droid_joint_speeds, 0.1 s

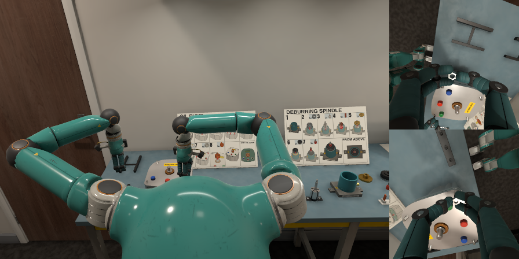R joints 111 31 -74 99 99 -90 -70, 395 51 166, 0 -1 -100, -95 31 -1, 2, tips 0 -10 146, 12 10 147, -12 8 146. L joints 98 93 -71 117 -74 90 58, 407 324 204, 0 -1 -100, 98 21 0, 2, tips 0 11 129, 12 -9 131, -12 -8 130. Torso joints 454. Base. Camera -464 -48 828, 89 6 -46, 3 -100 -6

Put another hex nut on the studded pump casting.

[-0.02, 0.00, -0.01, 0.01, -0.02, 0.02, 0.00, 1.00, 0.000, 0.000, 0.000, 0.000, 0.000, 0.000, 0.000, 0.000, 0.000, 0.00, 0.00, 0.00, 0.00, 0.00, 0.00, 0.01, 1.00, 0.000, 0.000, 0.000, 0.000, 0.000, 0.000, 0.000, 0.000, 0.000, 0.000, 0.000, 0.000, 0.00]
